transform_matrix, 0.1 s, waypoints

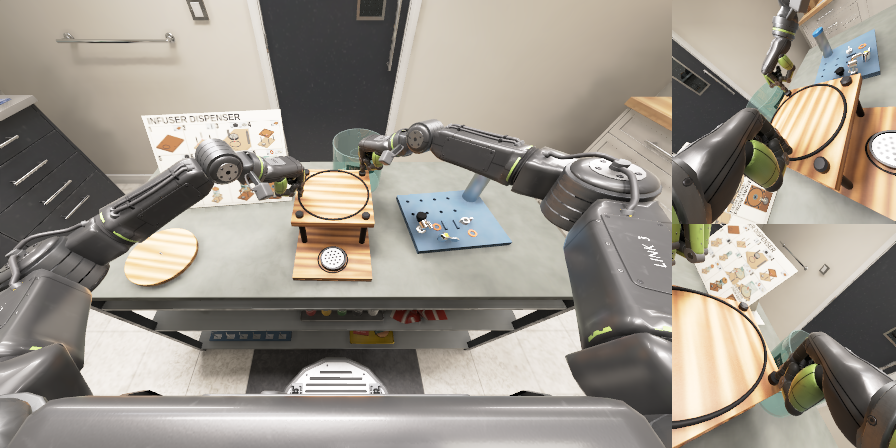R 661 -84 164, 18 17 -97, 70 67 25, 0, tips 21 44 80, 18 46 124, 7 43 74, -10 40 66, -22 39 60. L 535 100 178, 16 -16 -97, -67 71 -23, 0, tips 21 -44 80, 18 -47 124, 6 -44 75, -10 -40 66, -22 -39 60. Base. Head 0 52. Camera 96 1 598, 62 0 -78, 0 -100 0
right matrix: -0.692 0.699 0.181 0.661 0.722 0.670 0.174 -0.084 0.000 0.252 -0.968 0.164; gripper: 0.000; thumb: 0.021 0.044 0.080; index: 0.018 0.046 0.124; middle: 0.007 0.043 0.074; ring: -0.010 0.040 0.066; little: -0.022 0.039 0.060
left matrix: -0.726 -0.668 0.163 0.535 -0.688 0.708 -0.160 0.100 -0.009 -0.228 -0.974 0.178; gripper: 0.000; thumb: 0.021 -0.044 0.080; index: 0.018 -0.047 0.124; middle: 0.006 -0.044 0.075; ring: -0.010 -0.040 0.066; little: -0.022 -0.039 0.060
base: 0.000 0.000 0.000
head: 0.001 0.899

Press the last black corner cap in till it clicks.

right matrix: -0.694 0.704 0.153 0.656 0.720 0.677 0.152 -0.089 0.004 0.216 -0.976 0.140; thumb: 0.021 0.044 0.081; index: 0.016 0.050 0.125; middle: 0.007 0.043 0.075; ring: -0.010 0.040 0.067; little: -0.022 0.038 0.060
left matrix: -0.728 -0.667 0.157 0.487 -0.686 0.710 -0.161 0.101 -0.003 -0.225 -0.974 0.177; index: 0.018 -0.046 0.124; middle: 0.006 -0.043 0.075; ring: -0.010 -0.040 0.067
base: 0.000 0.001 0.000
head: -0.002 0.883
